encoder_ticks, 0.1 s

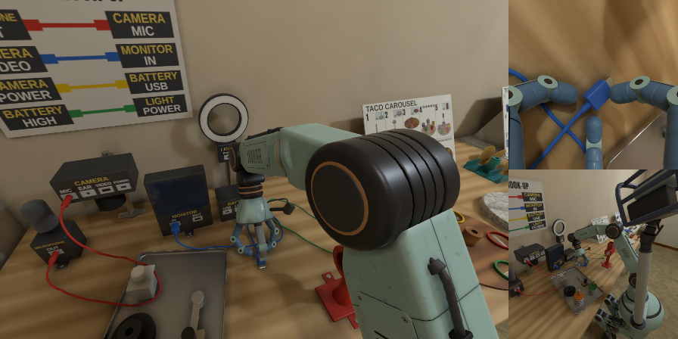R joints -6 20 86 5 94 -108, 403 67 9, -55 5 -83, -33 91 27, 35, tips 0 -25 132, 22 13 133, -22 13 132. Torso joints 25. Base. Camera 105 182 487, 78 -26 -56, -32 -95 0
1976,2275,3023,2103,3113,814,35,0,-25,132,22,13,133,-22,13,132,25,0,0,2048

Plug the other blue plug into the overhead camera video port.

1979,2282,3020,2107,3115,803,26,0,-20,132,18,10,133,-18,10,132,24,0,0,2048
